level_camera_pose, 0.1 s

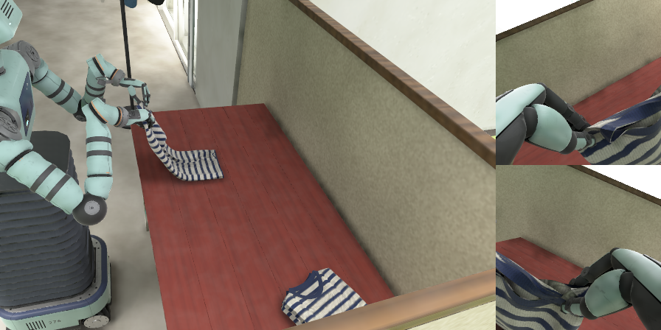R -265 756 1077, 17 85 50, 90 -33 27, 2, tips 12 28 106, 19 42 105, 4 42 106. L -300 756 1209, 42 85 -32, -90 34 -27, 0, tips 12 -29 106, 16 -42 105, 4 -41 107. Base. Camera 1818, 7 64 77, 99 -11 0
R434689519517585550590467527002t500500500i500500500m500500500 L425689552542585468410534473000t500500500i500500500m500500500 B500500500

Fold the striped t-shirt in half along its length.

R434689519517585550590467527000t502517495i497489496m500494497 Lt502484495i500509496m500507496
